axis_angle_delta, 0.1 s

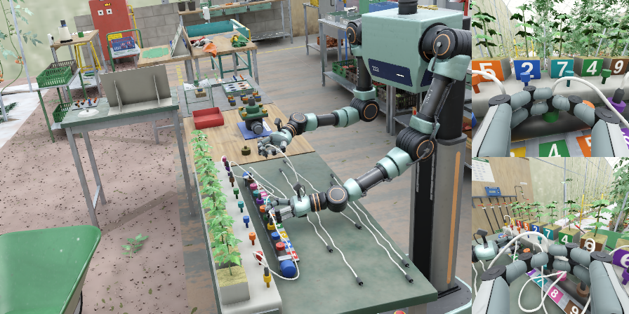R 575 -120 166, 85 51 -14, 52 -86 0, 2, tips 0 -11 129, 12 6 132, -12 10 131. L 688 113 72, 93 -36 -8, -37 -93 -4, 1, tips 0 11 129, 12 -5 131, -12 -10 131. Base. Camera 1157 1344 843, -28 -87 -40, -93 35 -12

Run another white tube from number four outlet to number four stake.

right position: 0.2 0.1 -0.1; rotation: -0.19 0.98 -0.02 0.2; gripper: 0.0; thumb: 0.0 1.7 -1.1; index: 0.0 -1.6 -1.1; middle: 0.0 -1.5 -0.9
left position: -0.3 0.1 -0.9; rotation: -0.15 0.99 -0.08 0.7; gripper: 0.0; thumb: 0.0 -2.2 -1.8; index: 0.0 2.0 -1.4; middle: 0.0 1.9 -1.4
base: 0.0 0.0 0.0
